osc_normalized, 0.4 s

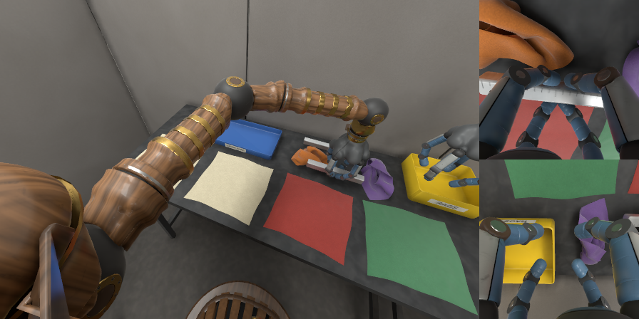R 660 -479 179, 0 0 -100, 76 65 0, 69, tips 0 -44 179, 44 0 179, 0 44 179, -44 0 179. L 683 -209 53, 0 -1 -100, 71 -70 0, 27, tips 0 25 178, 20 10 175, -6 -22 177, -22 -11 176. Base. Head 18 48. Camera 113 20 654, 63 21 -75, 31 -95 0

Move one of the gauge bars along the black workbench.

[0.000, 0.000, 0.000, 0.000, 0.000, 0.000, 0.29, 0.000, 0.000, 0.000, 0.000, 0.000, 0.000, 0.000, 0.000, 0.000, 0.000, 0.000, 0.000, -0.035, 0.103, 0.191, 0.000, 0.000, 0.000, 0.89, 0.000, -0.012, -0.019, -0.020, -0.012, -0.018, 0.001, 0.018, -0.026, 0.022, 0.005, -0.022, 0.000, 0.000, 0.000, 0.000, 0.000]
